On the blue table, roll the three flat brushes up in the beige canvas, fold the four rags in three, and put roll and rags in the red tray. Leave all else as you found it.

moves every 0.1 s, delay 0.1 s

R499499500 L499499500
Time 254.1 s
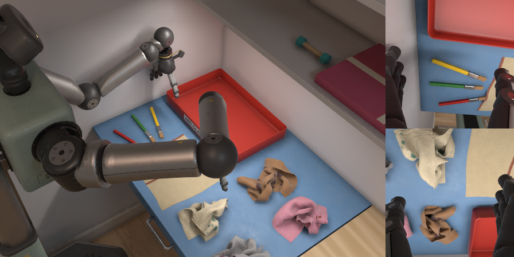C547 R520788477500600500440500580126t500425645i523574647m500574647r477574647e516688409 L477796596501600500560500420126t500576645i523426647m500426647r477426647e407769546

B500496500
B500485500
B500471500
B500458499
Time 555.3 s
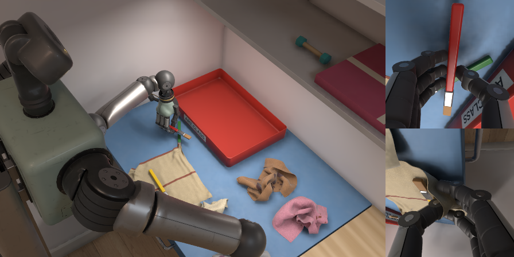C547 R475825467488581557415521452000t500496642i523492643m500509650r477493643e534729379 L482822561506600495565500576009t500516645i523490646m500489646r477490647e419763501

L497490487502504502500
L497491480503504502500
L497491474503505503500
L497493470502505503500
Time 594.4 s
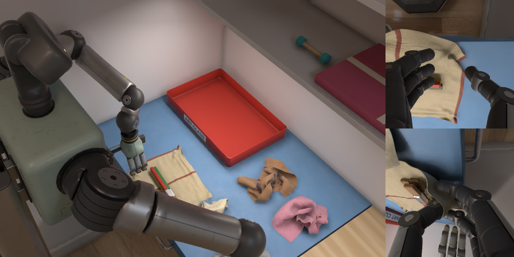C547 R475825467488581557415521452000t500496642i523492643m500509650r477493643e534729379 L450819506500600499450501587043t500531645i523471646m500471647r477471647e400718554

L497512498500494500500t500499500i500501500m500501500r500501500
L498510498500495500500t500497500i500502500m500502500r500502500
L498509499499497499500t500501500i500499500m500500501
L498509499t500497500i500501500m500502500r500502500
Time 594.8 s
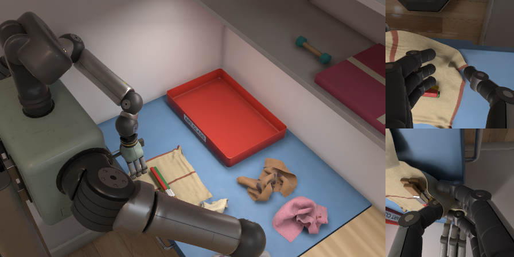C547 R475825467488581557415521452000t500496642i523492643m500509650r477493643e534729379 L449824506501600498444502583039t500529645i523472646m500472647r477473647e399721553

L499508499t500499500r500501500
L500506499t500498500r500501500
L500504499t500500501i500501500r500499500
L499502499
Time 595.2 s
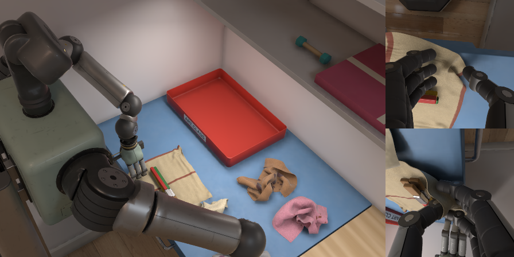C547 R475825467488581557415521452000t500496642i523492643m500509650r477493643e534729379 L449827505501600498444502583037t500528645i523473646m500474647r477474647e398723552

L499501499
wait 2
Lt500500499
hold
L499500499
L499501500
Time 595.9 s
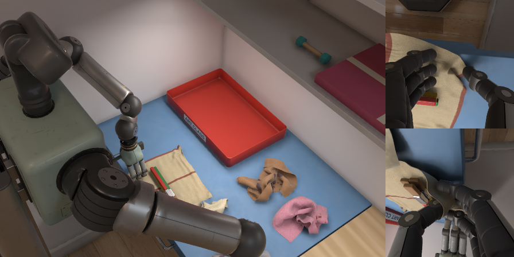C547 R475825467488581557415521452000t500496642i523492643m500509650r477493643e534729379 L449827505501600498444502583037t500528645i523473646m500474647r477473647e398723552

L499502500
L500503499
L500503499
L499502499
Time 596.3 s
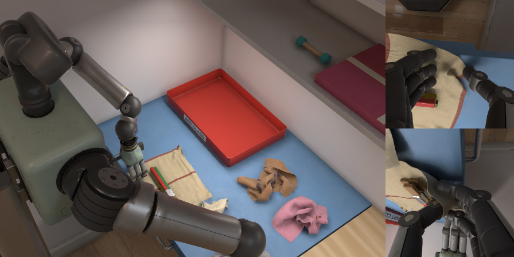C547 R475825467488581557415521452000t500496642i523492643m500509650r477493643e534729379 L449829505501600498444502583037t500528644i523473646m500474647r477473647e398724552

L499502499
Lt500500501
Lr500501500
Lm500499500
hold
L499503500500500500500r500499500
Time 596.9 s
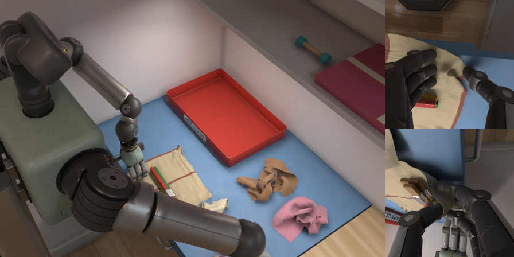C547 R475825467488581557415521452000t500496642i523492643m500509650r477493643e534729379 L449829505501600499444502583037t500528645i523473646m500474646r477474646e399724552

Lt500499500i500501500m500501500r500502500
L500502499t500495500i500505500m500504500r500505500
hold
L500502498i500504500m500504500r500505500
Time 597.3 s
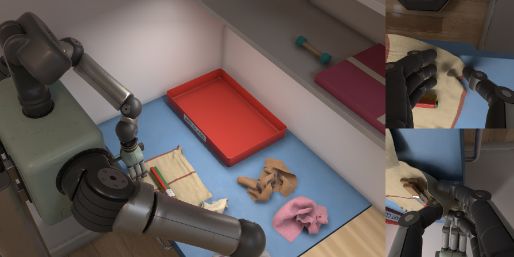C547 R475825466488581557415521452000t500496642i523492643m500509650r477493643e534729379 L449829505501600499444501583034t500527645i523476646m500475646r477476646e399724552

Lt500495500i500504500m500504500r500505500
L500502497t500495500i500504500m500504500r500505500
Li500505500m500504500r500505500
L500502497t500495500i500505500m500504500r500505500
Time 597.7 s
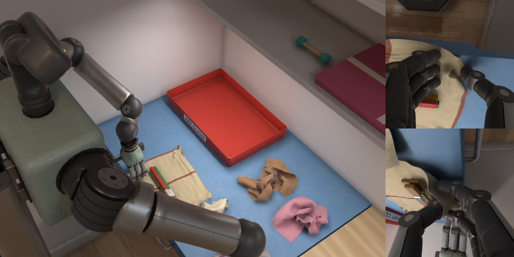C547 R475825467488581557415521452000t500496642i523492643m500509650r477493643e534729379 L449829505501600499444501583026t500524645i523480646m500480646r477482646e399724551

L500502497t500495500i500505500m500504500r500505500
Lt500495500i500505500m500504500r500505500
L500502498t500495500i500505500m500504500r500505500
L500502498t500495500i500505500m500504500r500505500
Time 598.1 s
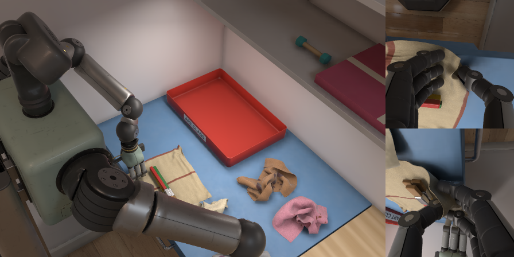C547 R475825467488581557415521452000t500496642i523492643m500509650r477493643e534729379 L449829505501600499444501583018t500520645i523486647m500485646r477486647e400724551

L500502498t500495500i500505500m500504500r500505500
L500502498t500495500i500505500m500504500r500505500
Lt500495500i500506500m500504500r500506500
L499502499t500495500i500506500m500504500r500506500
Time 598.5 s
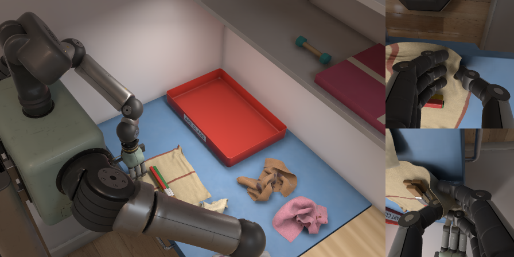C547 R475825467488581557415521452000t500496642i523492643m500509650r477493643e534729379 L450829504501600499444502583009t500516645i523490647m500489646r477491647e400724551

L499502499t500495500i500506500m500504500r500506500
L499502499t500495500i500506499m500505500r500506499
Lt500495500i500506499m500505500r500506499
Lt500495500m500505500
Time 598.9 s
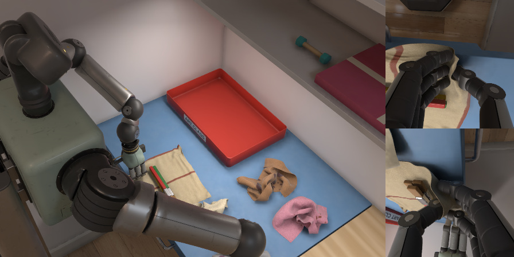C547 R475825467488581557415521452000t500496642i523492643m500509650r477493643e534729379 L450829503502600498444502583000t500511645i523496647m500493647r477496647e400725551

Lt500494500m500501500
L499503500t500497499m500503499r500501500
Lt500493497i500503499m500506498r500503499
Lt500491495i500504498m500508497r500504498
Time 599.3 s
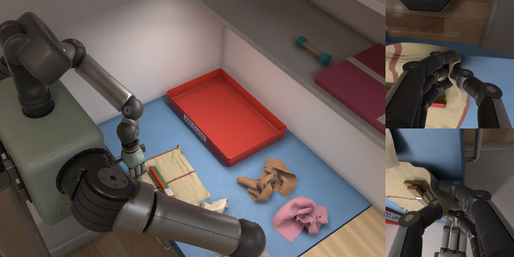C547 R475825467488581557415521452000t500496642i523492643m500509650r477493643e534729379 L450828503501600498444502583000t500509646i523501646m500493647r477500646e401724551

hold
Lt500491496r500503499
hold
Lt500489495i500502499m500509497r500502499
Lt500485493i500504499m500511496r500505498
Lt500484492i500504498
Lr500504498
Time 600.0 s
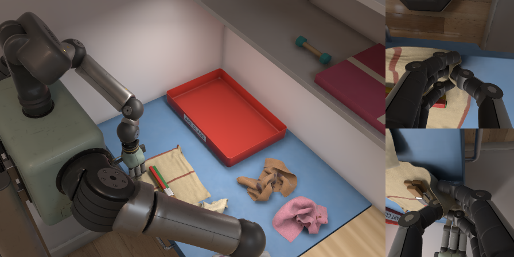C547 R475825467488581557415521452000t500496642i523492643m500509650r477493643e534729379 L450828503501600498444502583000t500509645i523505644m500493647r477505645e401725551

Lm500512496
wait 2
R500498499499500500500 L499500500500500501500
R501496500499500501500 L500497501500501501500
R502493501498500502500 L501493502500501502500
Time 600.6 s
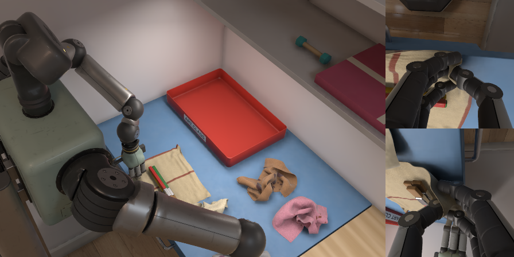C547 R475825467488581557414520452000t500496642i523492643m500509650r477493643e535728379 L450828503501600498444502583000t500508645i523506643m500492648r477506644e401724551

R502492500497500502500 L501489503500501502500
R503492501497499501500 L502489503500501502500
R504492501497499501500 L503490503500501502500
R504493501497500502500 L504490503500502502500
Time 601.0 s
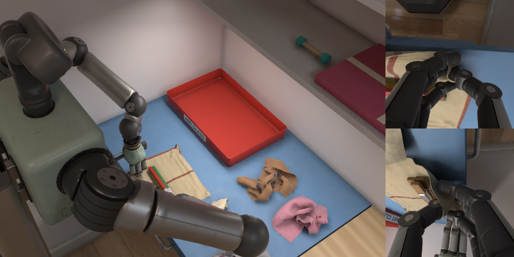C547 R476822467485583553414516451000t500496642i523492643m500509650r477493643e537725381 L451824505498600498446501584000t500507645i523505644m500491648r477507643e403722552

R504494502497500502500 L504491504499502503500
R504495502497500502500 L505493504498501504500
R505495502497500502500 L505494504498501504500
R506495502496500502500 L506493504498501504500e513492500
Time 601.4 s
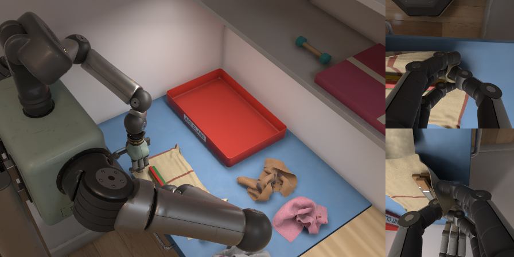C547 R478820468483585550414511451000t500496642i523492643m500509650r477493643e538721383 L453821507493600496447500585000t500507644i523505644m500491648r477507643e406720552

R506495502496499502500 L506493505498500505500e515490500
R507495503497499502500 L507494506497500505500e516490499
R507495503497500502500 L507495506497501505500e516491498
R507496503497500501500 L508495507497501505500e517492497
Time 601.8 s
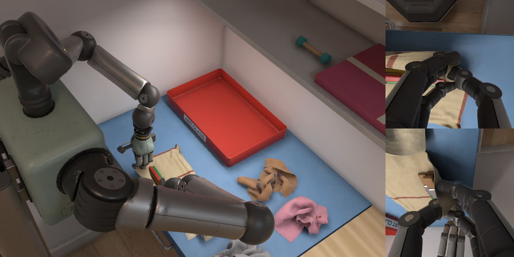C547 R481818470480587545414506450000t500496642i523492643m500510650r477493643e539718386 L456819509486599492448500585000t500507644i523504644m500491648r477507643e412716552

R507497503497500501500 L508496507498500505500e517492497
R505498503498500501500 L507497505498500504500e515492497
R504498502499499501500 L504498504e513493497
R503498500 L501498502499501501500e508496498
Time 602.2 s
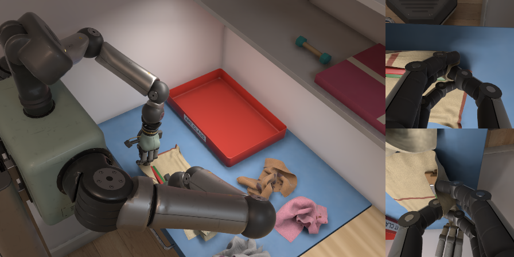C547 R484817472478588542414503449000t500496642i523492643m500510650r477493643e539716388 L460817512480597488448500586000t500507644i523504644m500491648r477507643e418712551

R501499499
hold
L499500500501500500500
hold
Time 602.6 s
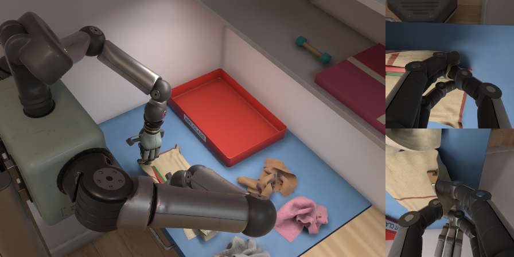C547 R484816472478588541414502449000t500496642i523492643m500510650r477493643e540716388 L460817512479597487449500586000t500507644i523504644m500491648r477507643e419712551

hold
R501500500499500501500 L501500501499500502500
R503500502498500502500 L503501502498500504500e513497495
R506500504497500502500 L506501504497501506500e522493492
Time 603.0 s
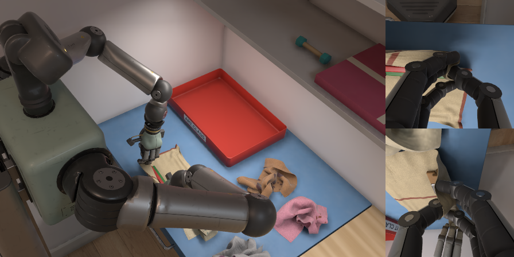C547 R485817472477588540414501449000t500496642i523492643m500510650r477493643e540716389 L461817512477596486448500586000t500507644i523504644m500491648r477507643e421711550

R507501505496500502500 L508501504496501508500e528491488
R507503504496499503500 L509502504495501508500e531493485
R507503504496499503500 L508502504495501508500e530494483
R506503504496500503500 L507503503496501508500e531497480
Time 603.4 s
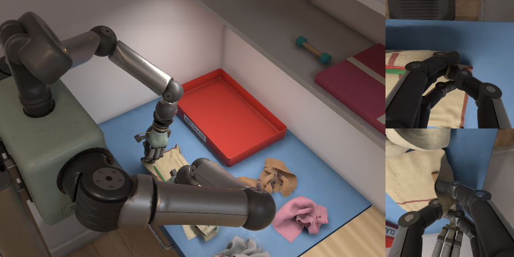C547 R488818475473590535414495449000t500496642i523492643m500510650r477493643e539715393 L464818514466592480450500586000t500507644i523504644m500491648r477507643e433708545

R505503504496500503500 L506503503496501508500e529502478
R505504503496499503500 L505504503495500509500e529506474
R504505503497499503500 L504505503495500509500e530508469
R504507502497499504500 L504507502496500509500e530513463
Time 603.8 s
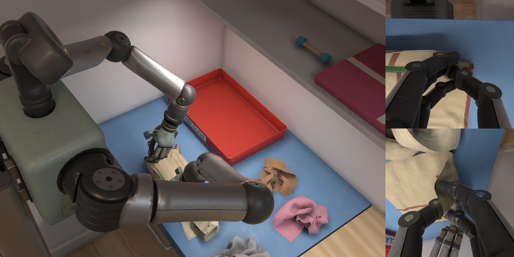C547 R490820477469590529415488448000t500496642i523492643m500510650r477493643e539715397 L467820516454585474450500587000t500507644i523504644m500491648r477507643e446709535

R503508501497499504500 L503508501496500508500e530519458
R502506500498499502500 L502507501496500506500e524521459
R501504500498499501500 L502504501498500504500e518517464
L501502500499501502500e511510476
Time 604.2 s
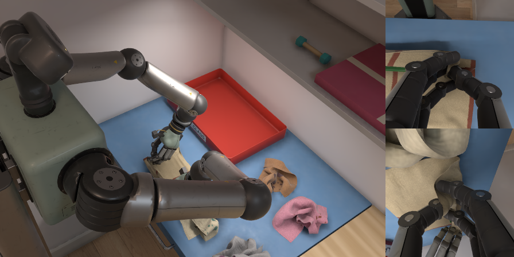C547 R492823477464590526417482448000t500496642i523492643m500510650r477493643e537716400 L469823517445577468450500586000t500507644i523504644m500491648r477507643e456717519

R499501500 Le504504490
hold
hold
Rt500509496
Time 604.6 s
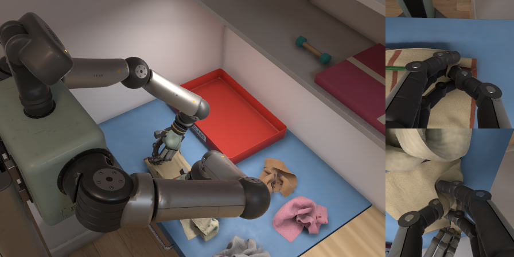C547 R492823477464590525417481448000t500497642i523492643m500510650r477493643e537716400 L469824517444576468451500587000t500507644i523505644m500491648r477507643e457717517

Rt500507497i500501501m500483493r500501501
Rt500508496i500501500m500482492 L497499499
Rt500509496 L496498499
Rr500499500
Rr500499499
